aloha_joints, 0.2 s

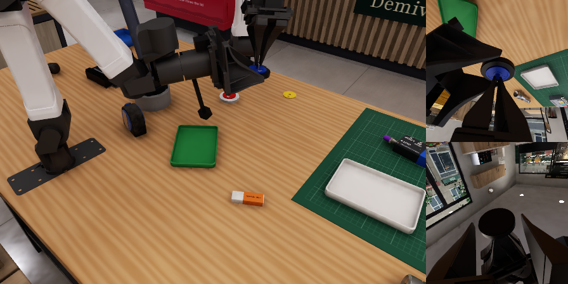R joints 60 0 151 -68 94 -3, 288 73 171, 55 83 12, -83 56 -4, 75. L joints 41 -3 92 66 86 0, 292 84 196, 28 -34 -90, 68 73 -7, 6. Camera 663 -411 482, -55 54 -64, 70 71 0
[0.709, -0.051, 1.598, 1.145, 1.493, -0.005, 0.08, 1.055, -0.008, 2.639, -1.182, 1.642, -0.053, 1.00]

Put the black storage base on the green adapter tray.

[0.709, -0.051, 1.598, 1.145, 1.493, -0.005, 0.00, 1.053, -0.112, 2.717, -1.160, 1.645, -0.051, 1.00]
